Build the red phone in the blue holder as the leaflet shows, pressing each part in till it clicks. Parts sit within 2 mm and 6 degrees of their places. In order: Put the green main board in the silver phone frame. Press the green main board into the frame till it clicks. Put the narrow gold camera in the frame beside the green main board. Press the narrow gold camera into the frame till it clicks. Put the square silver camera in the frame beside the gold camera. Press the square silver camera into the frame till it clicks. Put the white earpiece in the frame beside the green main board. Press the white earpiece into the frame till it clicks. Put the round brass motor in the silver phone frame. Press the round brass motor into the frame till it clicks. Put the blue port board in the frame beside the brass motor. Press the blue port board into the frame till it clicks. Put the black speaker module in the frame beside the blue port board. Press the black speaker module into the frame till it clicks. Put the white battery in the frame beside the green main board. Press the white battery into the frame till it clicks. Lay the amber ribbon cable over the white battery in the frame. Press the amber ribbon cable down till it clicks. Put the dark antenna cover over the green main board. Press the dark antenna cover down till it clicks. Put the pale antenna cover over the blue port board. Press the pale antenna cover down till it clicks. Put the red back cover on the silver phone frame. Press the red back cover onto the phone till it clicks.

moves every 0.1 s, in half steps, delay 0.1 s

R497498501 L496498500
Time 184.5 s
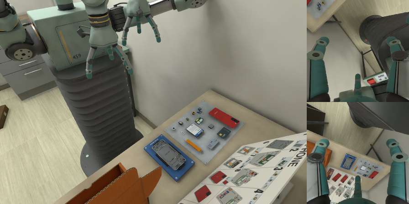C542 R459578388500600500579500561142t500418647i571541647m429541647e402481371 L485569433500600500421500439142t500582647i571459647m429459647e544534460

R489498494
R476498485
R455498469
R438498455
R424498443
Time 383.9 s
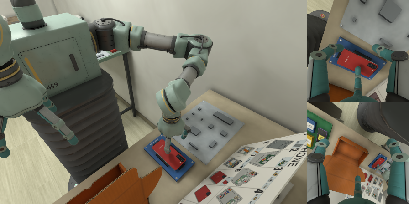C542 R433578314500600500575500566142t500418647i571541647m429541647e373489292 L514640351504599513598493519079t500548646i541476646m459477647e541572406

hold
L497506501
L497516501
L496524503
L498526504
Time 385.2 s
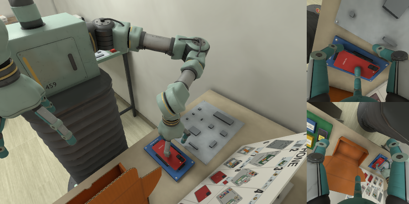C542 R432578314500600500575500566142t500418647i571541647m429541647e374489291 L514645350503600507598495519076t500548646i541476646m464478642e540576409

L499486511m488495508
L496472507m488495507
L496474503m489495504
Lm490495502
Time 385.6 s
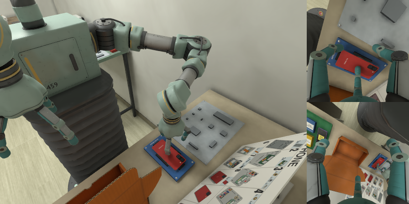C542 R433578314500600500575500566142t500418647i571541647m429541647e374489292 L514642351504599511598494519084t500548646i541476646m453473650e540573408

Lm502501498
Lm506503497
Lm507503497
hold
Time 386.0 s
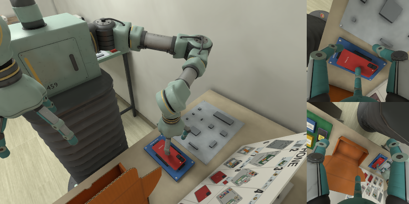C542 R433578314500600500575500566142t500418647i571541647m429541647e373489292 L513641351504599513598493519081t500548646i541476646m457475647e540572406

L499482502t500510500i509495500m493496499
L498456504495500502500t500518500i516490500m484491499
L492426514492500502500t500524500i522487500m479488500
L485410535488500505500t500523500i522487500m478487500
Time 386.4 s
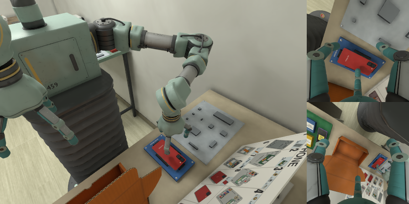C542 R433578314500600500575500566142t500418647i571541647m429541647e373489292 L513636351504599511598494519115t500566647i556467647m444467647e541570408

L475406559486500504500
L469416579486500504500t500508499m493496499
L467430582488500505500t500503500
L470446572491500504500
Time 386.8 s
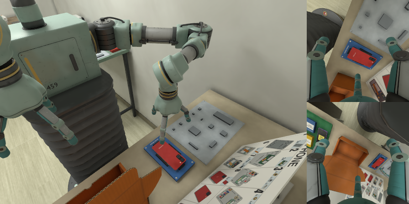C542 R433578314500600500575500566142t500418647i571541647m429541647e373489292 L509622362502600503598498519142t500582646i571459647m429459647e542564421

L477462551494500503500
hold
hold
L496496503
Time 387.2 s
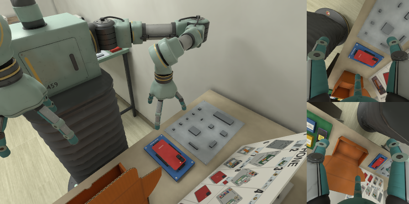C542 R433578314500600500575500566142t500418647i571541647m429541647e374489292 L507617368500600500598500519142t500582647i571459647m429459646e542562428

hold
hold
hold
hold
hold
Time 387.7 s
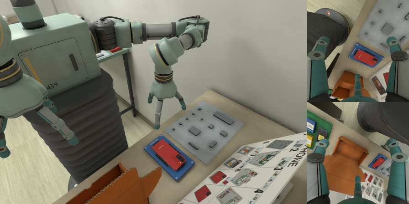C542 R433578314500600500575500566142t500418647i571541647m429541647e374489292 L507617368500600500598500519142t500582647i571459647m429459646e542562428

L498498499
hold
hold
hold
hold
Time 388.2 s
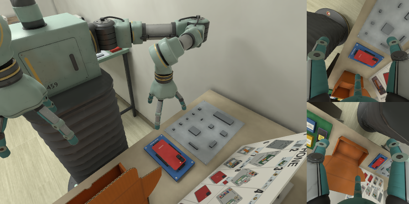C542 R433578314500600500575500566142t500418647i571541647m429541647e374489292 L507617368500600500598500519142t500582647i571459647m429459646e542562428

hold
hold
hold
hold
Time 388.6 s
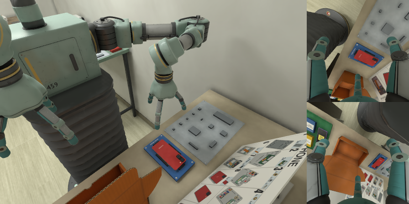C542 R433578314500600500575500566142t500418647i571541647m429541647e374489292 L507617368500600500598500519142t500582647i571459647m429459646e542562428

hold
hold
hold
hold
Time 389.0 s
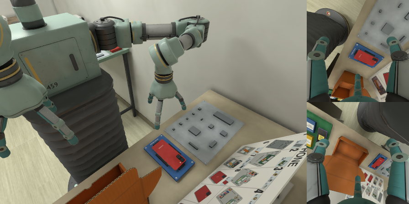C542 R433578314500600500575500566142t500418647i571541647m429541647e374489292 L507617368500600500598500519142t500582647i571459647m429459646e542562428

done
